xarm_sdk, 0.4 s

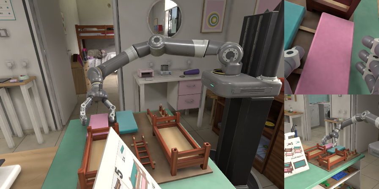R 752 162 51, -14 75 -64, 92 34 19, 110, tips 0 -67 176, 30 65 178, 0 65 178, -30 65 178. Base. Camera 540 842 438, -1 -93 -36, -100 2 -2
arm.set_servo_cartesian([751.7, 161.6, 51.4, 163.3, -47.9, 122.9])
arm.set_gripper_position(612)
arm.move_thumb(0.0, -67.5, 175.9)
arm.move_index(30.3, 65.5, 178.2)
arm.move_middle(0.0, 65.5, 178.2)
arm.move_ring(-30.3, 65.4, 178.2)
base.move(0.0, 0.0, 0.0)

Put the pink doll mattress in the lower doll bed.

arm.set_servo_cartesian([751.9, 161.6, 51.3, 163.3, -47.8, 122.8])
arm.set_gripper_position(592)
arm.move_thumb(0.0, -60.5, 175.9)
arm.move_index(30.3, 65.7, 178.1)
arm.move_middle(0.0, 65.7, 178.1)
arm.move_ring(-30.3, 55.4, 178.2)
base.move(0.1, 0.0, 0.0)
